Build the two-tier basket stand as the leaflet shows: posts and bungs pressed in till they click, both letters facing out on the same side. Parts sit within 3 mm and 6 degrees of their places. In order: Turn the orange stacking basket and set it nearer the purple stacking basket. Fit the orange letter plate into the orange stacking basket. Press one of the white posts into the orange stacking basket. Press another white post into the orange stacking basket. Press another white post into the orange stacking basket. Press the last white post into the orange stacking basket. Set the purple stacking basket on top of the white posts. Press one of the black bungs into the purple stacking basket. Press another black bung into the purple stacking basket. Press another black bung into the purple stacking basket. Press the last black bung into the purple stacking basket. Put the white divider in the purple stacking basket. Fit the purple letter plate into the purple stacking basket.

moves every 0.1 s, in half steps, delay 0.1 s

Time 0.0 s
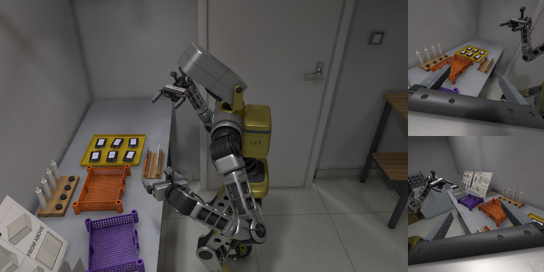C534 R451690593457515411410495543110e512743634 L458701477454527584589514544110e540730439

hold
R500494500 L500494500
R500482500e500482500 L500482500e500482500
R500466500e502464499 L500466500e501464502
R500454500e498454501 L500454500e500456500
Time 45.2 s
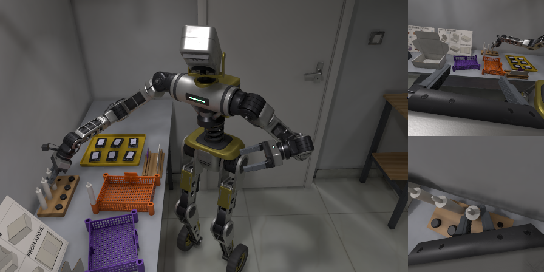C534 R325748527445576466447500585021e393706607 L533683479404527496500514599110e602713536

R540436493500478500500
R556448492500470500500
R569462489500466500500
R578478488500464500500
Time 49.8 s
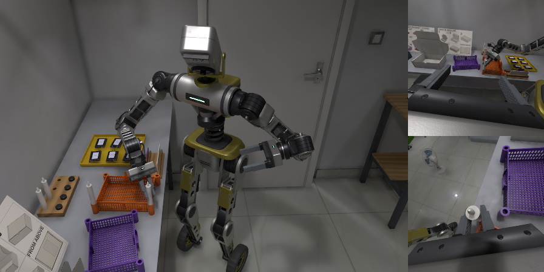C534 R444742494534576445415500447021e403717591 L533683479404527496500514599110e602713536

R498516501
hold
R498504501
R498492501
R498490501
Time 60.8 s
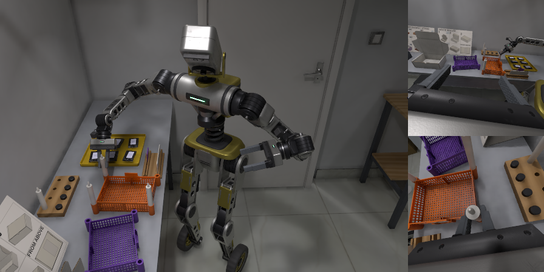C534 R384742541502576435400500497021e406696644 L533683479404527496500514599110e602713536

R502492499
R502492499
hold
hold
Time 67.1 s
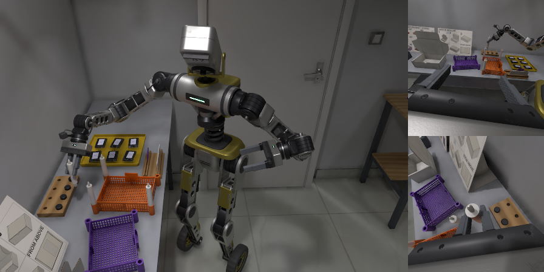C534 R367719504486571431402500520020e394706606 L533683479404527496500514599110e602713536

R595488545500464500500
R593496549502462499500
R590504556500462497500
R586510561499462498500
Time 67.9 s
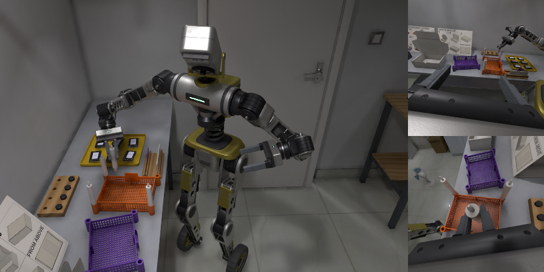C534 R405719527524571434406500465020e400702632 L533683479404527496500514599110e602713536

R565534579500462500500
R563536580500462500500
R561536580500464500500
R551530569502470499500
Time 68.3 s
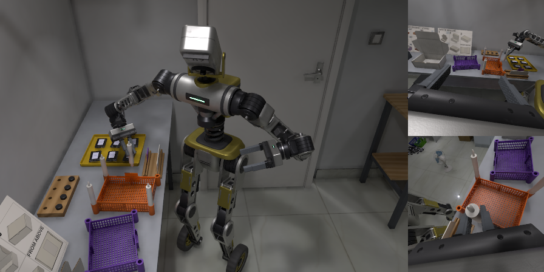C534 R420726544541571443420499441020e412703645 L533683479404527496500514599110e602713536

R539524553502476499500
R522514531500486500500
hold
hold
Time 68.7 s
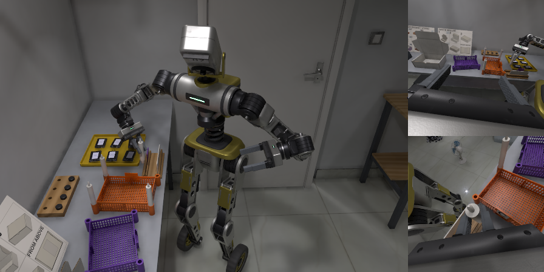C534 R429731556551571451431500427020e420702651 L533683479404527496500514599110e602713536

hold
R515504487
R530506470500500497500
R542508459
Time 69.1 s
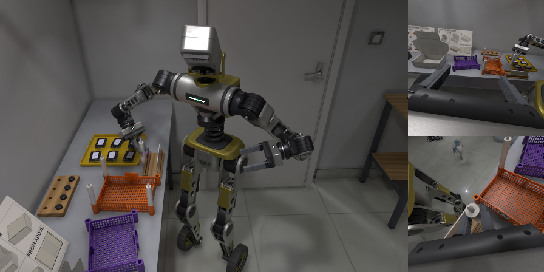C534 R430731555551571452431500427020e420703651 L533683479404527496500514599110e602713536

R550508453e477524462
R553508451e481532454
R550508453
R538516464
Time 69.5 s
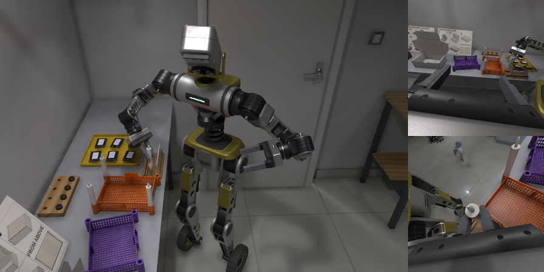C534 R441733545552571452432501427020e414707643 L533683479404527496500514599110e602713536

R525524477
R512526489
R503524498
R501516502
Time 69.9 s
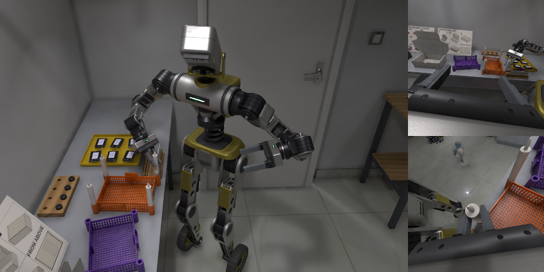C534 R447738540552571452431500427020e415713637 L533683479404527496500514599110e602713536

hold
hold
hold
R500510500
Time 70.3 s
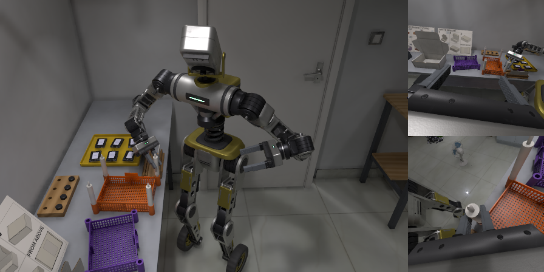C534 R447740540552571452431501427020e416713638 L533683479404527496500514599110e602713536

R500520500
R500520500
R500516500
R500518500
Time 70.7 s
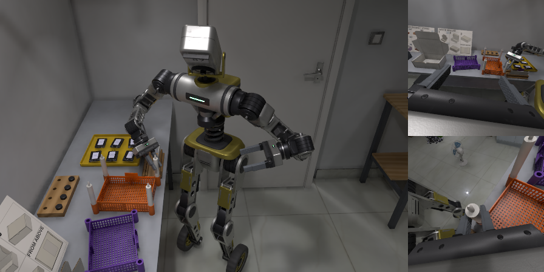C534 R447742540552570452431501427020e416713638 L533683479404527496500514599110e602713536

R500516500
R500504500
R500492500
R500490500
hold
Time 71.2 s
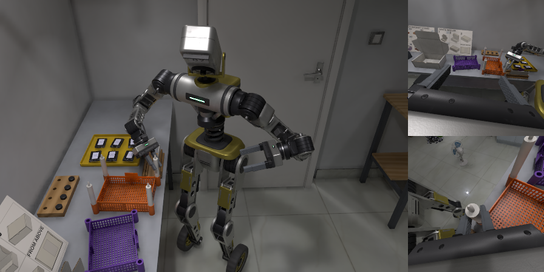C534 R447742540552570452431501427020e416713638 L533684479404527496500514599110e602713536

R500496500
hold
hold
R500504500
R499508498498500501526
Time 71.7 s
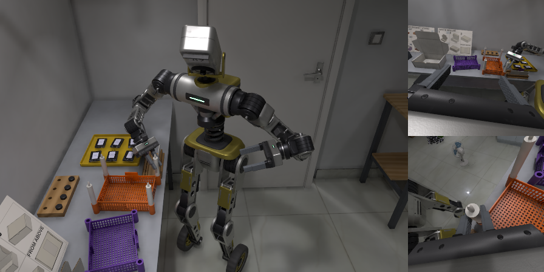C534 R447741540553570452431502427020e416713637 L533683479404527496500514599110e602713536

R500506500
hold
hold
hold
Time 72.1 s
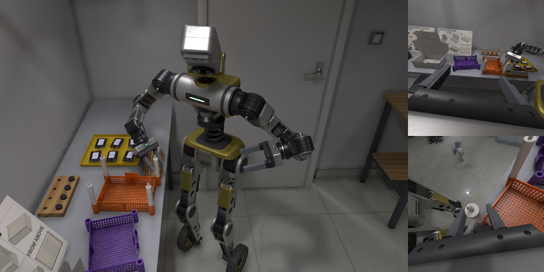C534 R447742540552570452431501427046e416713638 L533683479404527496500514599110e602713536

hold
R487480512
R472456523
R459438525e474462519
R451430521501498502497e471464511
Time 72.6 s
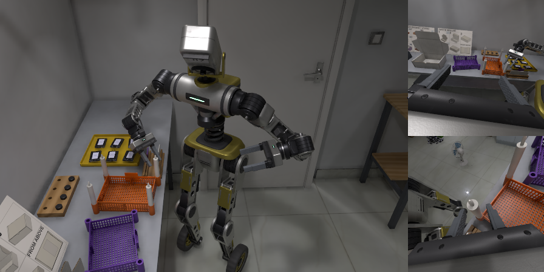C534 R443735543552570452431501427046e414709640 L533683479404527496500514599110e602713536

R439426508502494503500
R428424493502494503497
R426428480504504502500
R433434470508514501500
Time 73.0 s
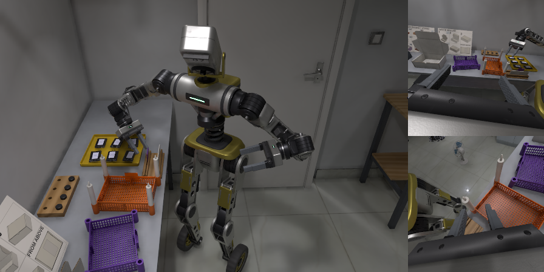C534 R428719544552572454433501426042e405701639 L533683479404527496500514599110e602713536

R453450463510526500500
R471470460510534500500
R483484460511536502500
R489488461511536502500
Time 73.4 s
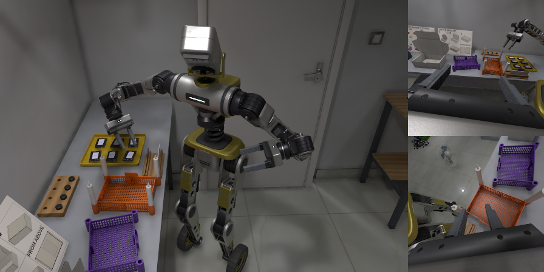C534 R419710536541577451419506441042e394692631 L533683479404527496500514599110e602713536

R493492463508536501500
R496496464508536501500
R500500466510536500500
R501500464510538500500
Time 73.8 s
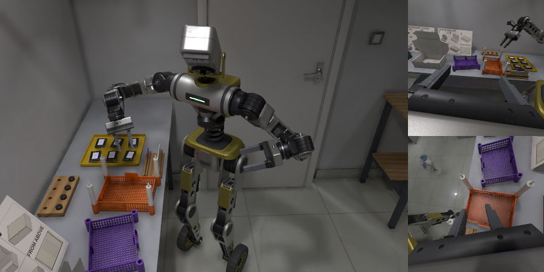C534 R418708527526581448406508466042e389690623 L533683479404527496500514599110e602713536

R502500466510538500500
R504502468510536500500
R504504468510536500500
R502502469510536500500
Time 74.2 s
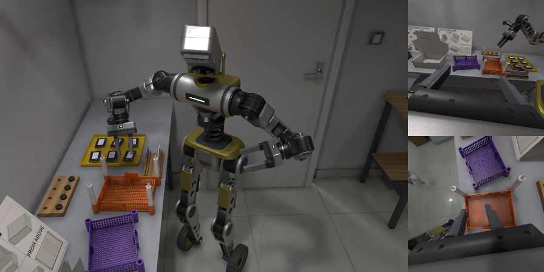C534 R418709520511585449401510494042e388695609 L533683479404527496500514599110e602713536

R502502469510536500500
R504504468510538500500
R504506468510538500500e505500432
R502508469510536500500e498480442
